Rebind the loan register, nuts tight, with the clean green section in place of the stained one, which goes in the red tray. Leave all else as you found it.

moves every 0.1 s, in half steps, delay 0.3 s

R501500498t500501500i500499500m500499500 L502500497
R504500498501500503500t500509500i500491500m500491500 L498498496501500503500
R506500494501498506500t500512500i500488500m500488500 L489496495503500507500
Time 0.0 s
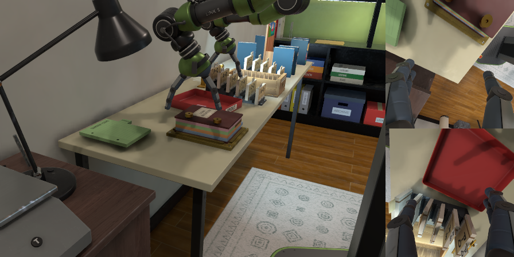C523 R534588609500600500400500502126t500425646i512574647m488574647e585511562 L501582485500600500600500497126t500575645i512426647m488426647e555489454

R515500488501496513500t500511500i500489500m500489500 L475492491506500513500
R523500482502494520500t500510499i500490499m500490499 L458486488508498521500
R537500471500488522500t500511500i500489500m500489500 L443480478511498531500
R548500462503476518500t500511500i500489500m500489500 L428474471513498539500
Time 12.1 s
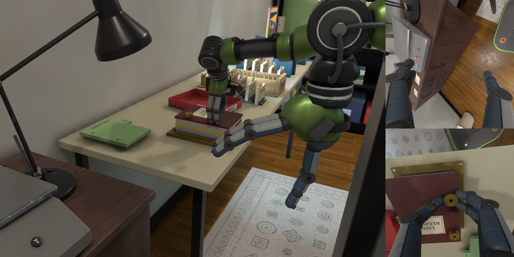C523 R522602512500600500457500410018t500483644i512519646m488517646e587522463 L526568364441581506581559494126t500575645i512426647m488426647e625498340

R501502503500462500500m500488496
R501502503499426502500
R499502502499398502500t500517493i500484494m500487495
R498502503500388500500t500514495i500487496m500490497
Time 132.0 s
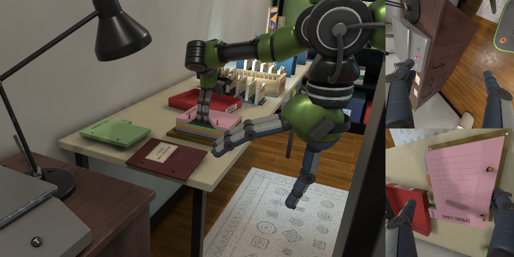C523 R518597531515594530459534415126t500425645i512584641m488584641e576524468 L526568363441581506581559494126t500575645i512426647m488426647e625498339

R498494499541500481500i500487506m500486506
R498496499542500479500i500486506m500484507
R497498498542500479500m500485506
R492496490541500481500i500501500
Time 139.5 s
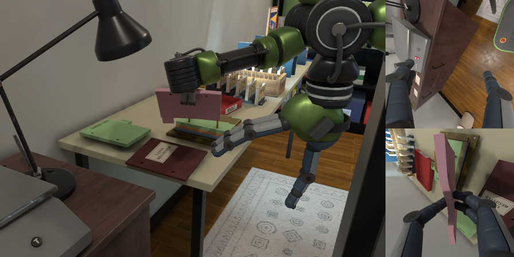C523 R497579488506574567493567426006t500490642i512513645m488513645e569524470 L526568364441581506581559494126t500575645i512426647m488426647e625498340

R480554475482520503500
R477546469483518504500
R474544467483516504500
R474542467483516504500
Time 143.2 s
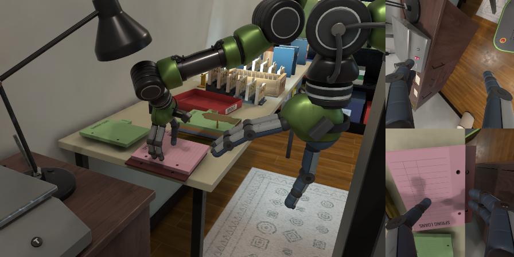C523 R483610470504600507457507410074t500454646i512545646m488545647e551521467 L526568364441581506581559494126t500575645i512426647m488426647e625498340

R545468586t500480492i500521492m500521492
R544470580m500514493
R543472574
R542472572
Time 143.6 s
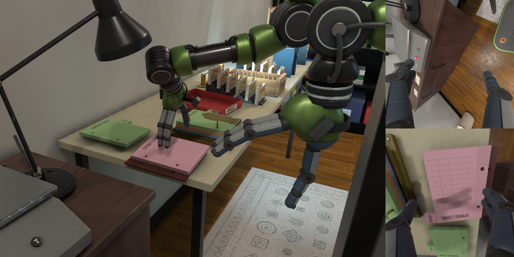C523 R491602486504600506457507410126t500420642i512577644m488577644e565523471 L526568364441581506581559494126t500575645i512426647m488426647e625498340

R542472572t500499499
R542472572
R545474571
R544472573
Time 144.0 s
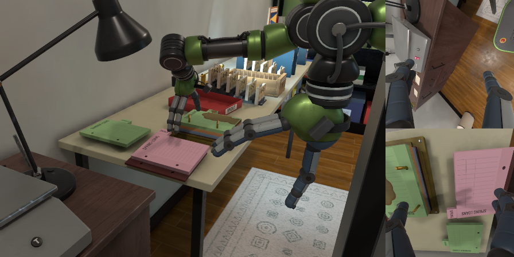C523 R498597499503600506457507410126t500413638i512586639m488586639e573524470 L526568364441581506581559494126t500575645i512426647m488426647e625498340

R544472573
R542472572
R543472570
R541472569
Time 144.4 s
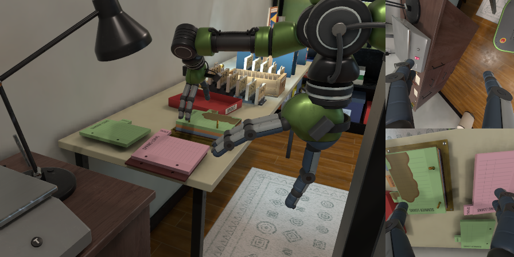C523 R505592510503600506457507410126t500412637i512587639m488586639e577524469 L526568364441581506581559494126t500575645i512426647m488426647e625498340

R539474565
R532482554
R523488538
R512496522
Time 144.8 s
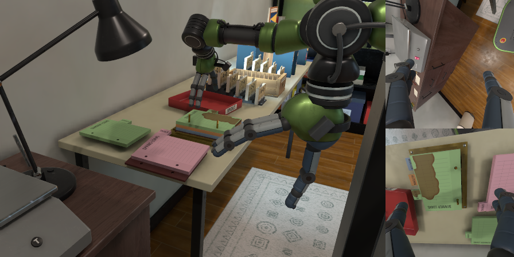C523 R514585523503600506457507410126t500412637i512587639m488587639e579523467 L526568364441581506581559494126t500575645i512426647m488426647e625498340

R505500510
hold
hold
hold
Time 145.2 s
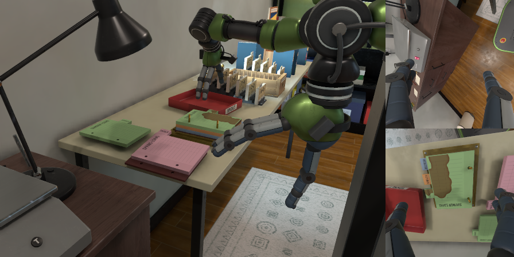C523 R518583529503600506457507410126t500412637i512587639m488587639e579523466 L526568364441581506581559494126t500575645i512426647m488426647e625498340

R501508503 L501506517
R501522503e518516495 L501518517e520516572
R501540503e518534495 L501538517e522534573
R500556504e518548495 L502554515e522548573
R498562503e516550494 L502560515e521550575
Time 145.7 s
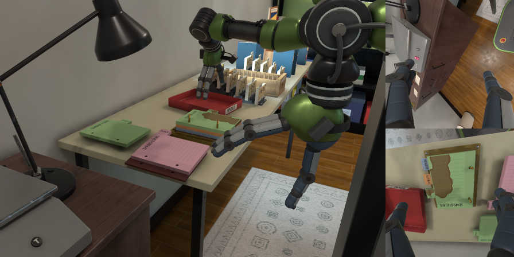C523 R518584529504600507456508410126t500412637i512587639m488587639e579524466 L526569364441581506581559494126t500575645i512426647m488426647e625498340

R498562503e516550494 L502558515e520550572
R499552502e519550493 L502548515e522548571
R501532503e519538493 L502530515e522536571
hold
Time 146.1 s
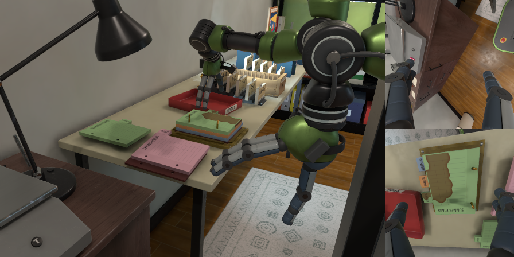C523 R518592529504600507456508410126t500412637i512587639m488587639e579530466 L526577364441581505581559494126t500575645i512426647m488426647e625505340

hold
R501504503500500500500
hold
hold
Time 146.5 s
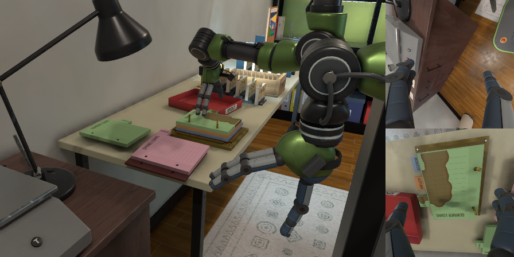C523 R518597529504600507457508410126t500412637i512587639m488587639e579538466 L526582364441581505581559494126t500575645i512426647m488426647e625512340

R499512502
R499524502
R501542503
R501554503501500498500
R502558504
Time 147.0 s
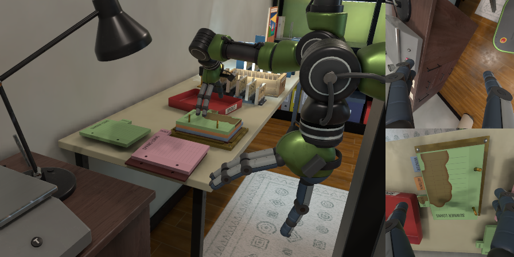C523 R518598529504600507456508410126t500412637i512587639m488587639e579538466 L526582364441581506581559494126t500575645i512426647m488426647e626512340

R501554503
R501546503502500501500
R500536504
R501530503
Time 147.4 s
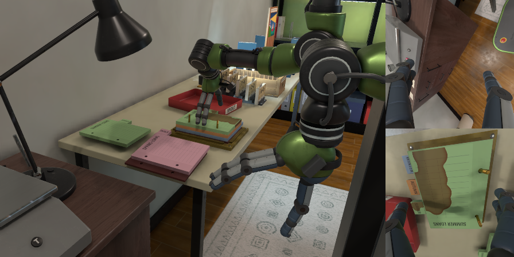C523 R518606529504600507457509410126t500412637i512587639m488587639e578538466 L526582364441581506581559494126t500575645i512426647m488426647e626512340

R501524503
R499518502
hold
hold
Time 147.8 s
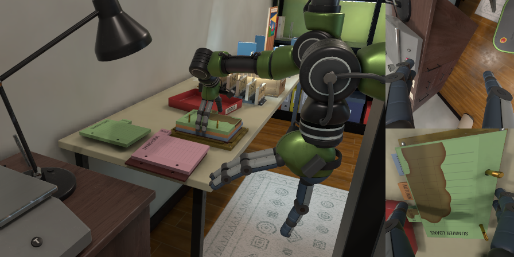C523 R518612529504600508456509410126t500412637i512587639m488587639e577538467 L526582364441581506581559494126t500575645i512426647m488426647e626512340

Rt500503502i500495503m500496503
Rt500511507i500487507m500488507
Ri500487507m500488507
Rt500510506i500498501m500488506
Rt500499499m500499500
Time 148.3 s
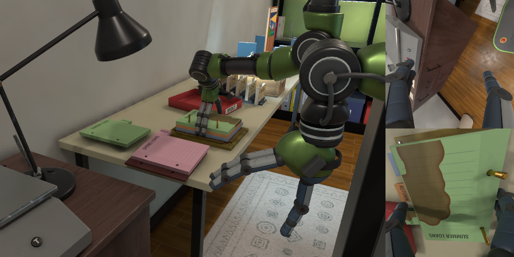C523 R518613529504600508456509410126t500414638i512585640m488585640e577538467 L526582364441581506581559494126t500575645i512426647m488426647e626512340

Rt500502501i500497501m500498501
Rt500505502i500494503m500495502
hold
Ri500494503m500493503
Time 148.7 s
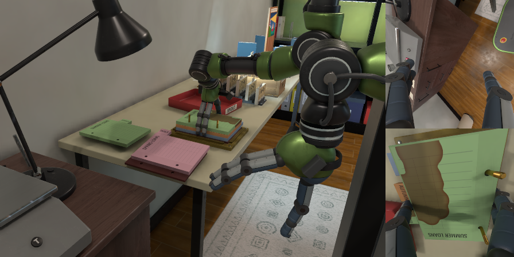C523 R518613529504600508457509410126t500419642i512581642m488581643e577538467 L526582364441581506581559494126t500575645i512426647m488426647e625512340

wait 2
R501500503494500501500
R501494503490500505500
R501490506486500508500
R501492506484500506500
R503492507484500506500
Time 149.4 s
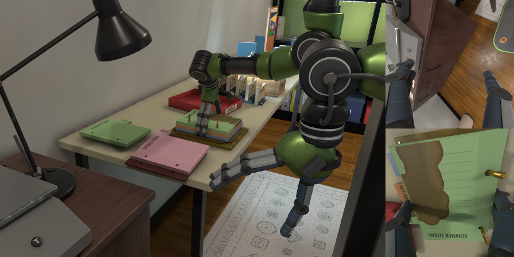C523 R518613529504600508456508410126t500420643i512580643m488580643e577538467 L526582364441581506581559494126t500575645i512426647m488426647e625512340

R503492507484500506500m500496502
R502492508485500509500t500504502i500495502m500495502
R502492508486500508500
R502492508486500508500i500495502m500495502
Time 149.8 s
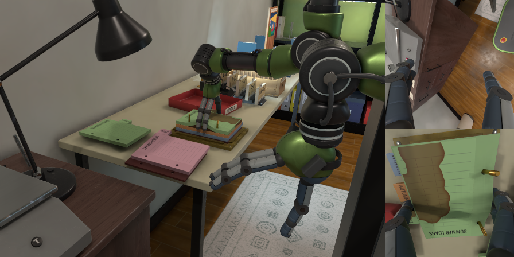C523 R518610529499600497456497410126t500421643i512579644m488579643e577538467 L526582364441581506581559494126t500575645i512426647m488426647e625512340

R502494508487500506500t500503501i500495502
R504496509490500505500
R504498509491500504500t500506502i500493503m500493503
R502500508
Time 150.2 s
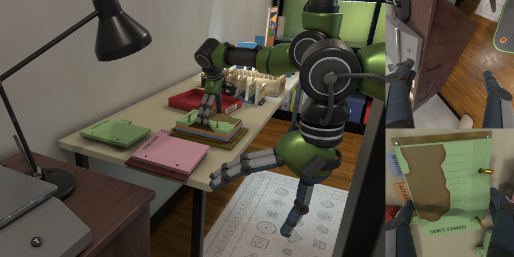C523 R518608530495599490457489411126t500423644i512578644m488578644e576538467 L526582364441581506581559494126t500575645i512426647m488426647e625512340

Rt500504502i500493503m500493503
Rt500505503i500491504m500491504
Rt500505503
hold
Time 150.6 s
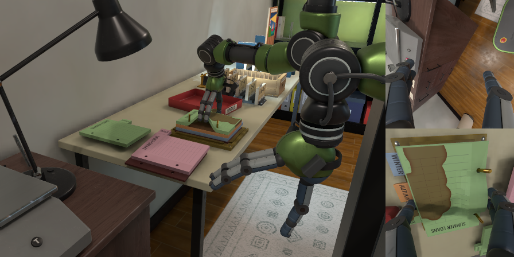C523 R519607531492598484457482411126t500426645i512576645m488576645e575538468 L526582364441581506581559494126t500575645i512426647m488426647e625512340

R501506506504500498500t500504501i500494502m500494502
R501500506514500492500t500501501i500498501m500498501
R501494506525500487500t500499500i500501500m500501500
R501488503534500484500t500497499i500501499m500501500
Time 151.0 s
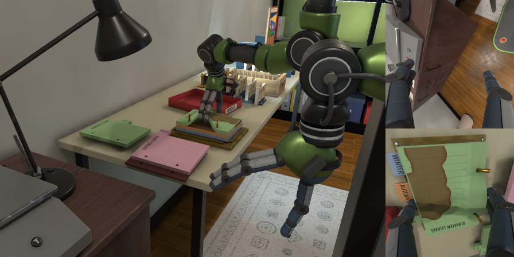C523 R519607531492598484457482412126t500426646i512575646m488575646e575538468 L526582364441581506581559494126t500575645i512426647m488426647e625512340

R501486503538500481500
R501486503540500482500
R499488502538500481500
R499490502538500481500
